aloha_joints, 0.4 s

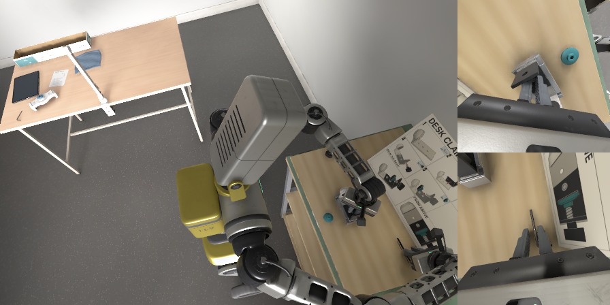R joints 73 36 -78 50 -77 79 -83, 572 -246 62, -2 42 -91, 100 4 0, 17. L joints 84 -2 -101 70 -92 78 -61, 449 -69 58, 0 0 -100, -72 69 0, 9. Torso joints 458. Base. Camera 42 -331 1106, 0 52 -86, 97 -20 -11
[1.467, -0.032, -1.760, 1.219, -1.605, 1.361, -1.067, 0.08, 1.271, 0.625, -1.353, 0.868, -1.344, 1.375, -1.456, 0.15, 0.458, 0.000, 0.000, 0.000]

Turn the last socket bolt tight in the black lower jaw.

[1.464, -0.032, -1.756, 1.218, -1.609, 1.364, -0.631, 0.22, 1.271, 0.624, -1.353, 0.866, -1.344, 1.375, -1.457, 0.15, 0.458, 0.000, 0.000, 0.001]
